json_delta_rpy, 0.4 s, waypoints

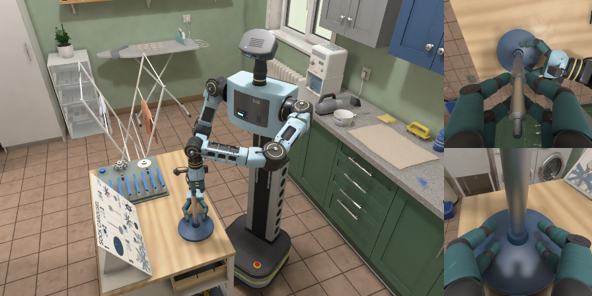R 516 -12 45, 65 58 -49, 67 -74 0, 55, tips 19 -36 131, 19 36 131, -19 36 131, -19 -36 131. L 516 13 231, 0 0 -100, -63 -78 -1, 15, tips 18 16 130, 19 -16 130, -19 -4 130, -19 5 130. Base. Camera 1239 735 1155, -64 -52 -57, -63 78 -1

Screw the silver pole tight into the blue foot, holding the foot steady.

{"right": {"position": {"x": -0.4, "y": -0.5, "z": -3.9}, "rotation": {"roll": -0.5, "pitch": 0.5, "yaw": -0.5}, "thumb": {"thumb_x": 0.0, "thumb_y": 0.2, "thumb_z": 0.0}, "index": {"index_x": 0.0, "index_y": 1.2, "index_z": -0.2}, "middle": {"middle_x": 0.0, "middle_y": 5.0, "middle_z": 1.0}, "ring": {"ring_x": 0.0, "ring_y": -1.3, "ring_z": -0.1}}, "left": {"position": {"x": 11.1, "y": 6.5, "z": 0.6}, "rotation": {"roll": 0.0, "pitch": 0.5, "yaw": -37.7}, "grip": 0.00, "thumb": {"thumb_x": 0.0, "thumb_y": -20.8, "thumb_z": -10.2}, "index": {"index_x": 0.0, "index_y": 31.3, "index_z": -17.8}, "middle": {"middle_x": 0.0, "middle_y": 30.0, "middle_z": -22.3}, "ring": {"ring_x": 0.0, "ring_y": -30.2, "ring_z": -21.4}}, "base": {"forward": 0.0, "left": -0.7, "turn_left": 0.0}}
